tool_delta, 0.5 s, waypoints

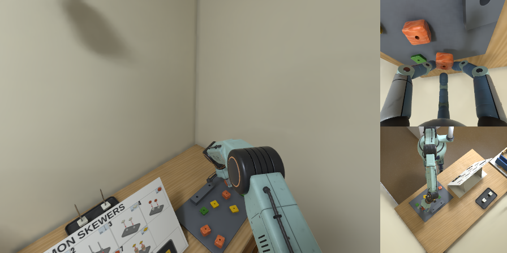R 209 667 679, 43 87 26, -3 -27 96, 26, tips 0 -24 146, 20 15 146, -11 7 142. Base. Camera 738, 0 47 88, 100 0 0

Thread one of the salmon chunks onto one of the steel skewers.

R549506397499513472485t500507497i494488496m500500500
